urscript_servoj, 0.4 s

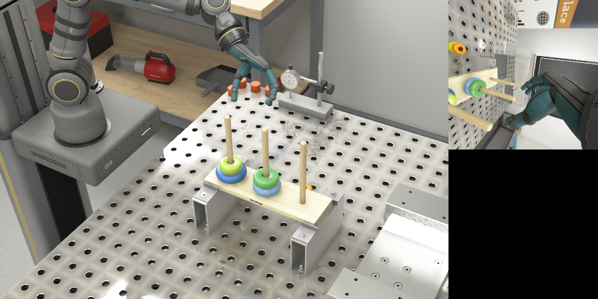R joints -34 9 -14 96 -54 46 18, 554 52 323, 20 -68 -71, 96 28 0, 62, tips 13 2 105, 18 77 106, 3 76 105. Torso joints 586. Base. Camera 1154 -917 1114, -45 63 -63, 84 53 -6
servoj([-0.6002, 0.1620, -0.2518, 1.6686, -0.9409, 0.8019, 0.3085])
rq_move(58)
set_thumb([0.013, 0.002, 0.105])
set_index([0.018, 0.077, 0.106])
set_middle([0.003, 0.076, 0.105])
set_torso([0.586])
set_base([0.000, 0.000, 0.0000])

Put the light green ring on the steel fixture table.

servoj([-0.5895, -0.0008, -0.2710, 1.9266, -1.0580, 0.7389, 0.4105])
